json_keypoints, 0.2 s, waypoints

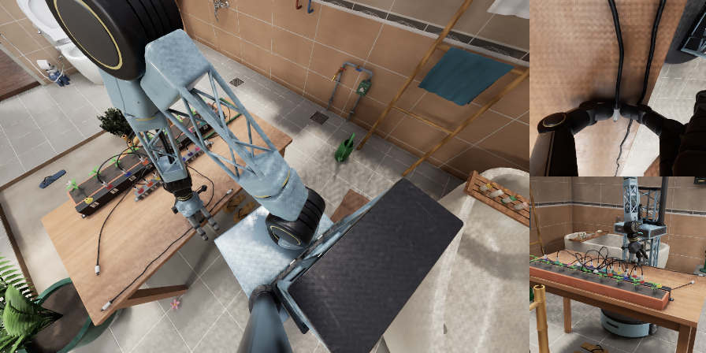R 389 280 5, -12 20 -97, -97 -23 8, 8, tips 0 -18 157, 30 124 157, 0 13 160, -30 124 158. Base. Camera -7 163 830, 39 -30 -87, -61 -79 0
{"arm": {"points": [403.6, 255.9, 121.4, 402.3, 283.4, 3.8, 375.1, 277.0, 5.9], "thumb": [0.0, -18.5, 156.8], "index": [30.3, 124.3, 157.2], "middle": [0.0, 12.9, 159.5], "ring": [-30.3, 123.8, 157.7]}, "base": [0.0, 0.0, 0.000]}

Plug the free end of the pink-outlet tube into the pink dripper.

{"arm": {"points": [403.6, 255.2, 129.2, 397.8, 281.9, 11.9, 378.4, 277.3, 13.5], "thumb": [0.0, 3.5, 141.8], "index": [30.3, 117.4, 163.1], "middle": [0.0, -21.1, 131.5], "ring": [-30.3, 116.8, 163.7]}}
